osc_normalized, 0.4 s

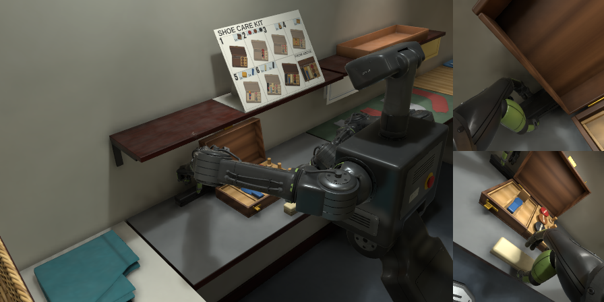R 350 -76 58, 0 -7 -100, 100 -7 1, 54, tips 15 13 124, 24 81 126, 7 81 125, -10 41 66, -21 39 60. L 685 153 61, 13 -1 -99, -99 8 -13, 50, tips 15 -14 124, 24 -79 125, 7 -80 125, -10 -40 66, -21 -39 60. Base. Camera -369 923 913, 65 -59 -48, -70 -72 -6

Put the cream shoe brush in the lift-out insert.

[0.004, 0.081, -0.062, -0.009, -0.073, -0.002, -0.12, 0.000, 0.000, 0.000, 0.000, 0.000, 0.000, 0.000, 0.000, 0.000, 0.000, 0.000, 0.000, 0.000, 0.000, 0.000, 0.000, 0.000, 0.000, 0.000, 0.000, 0.000, -0.05, 0.000, 0.000, 0.000, 0.000, 0.000, 0.000, 0.000, 0.000, 0.000, 0.000, 0.000, 0.000, 0.000, 0.000, 0.000, 0.000, 0.000, 0.000]
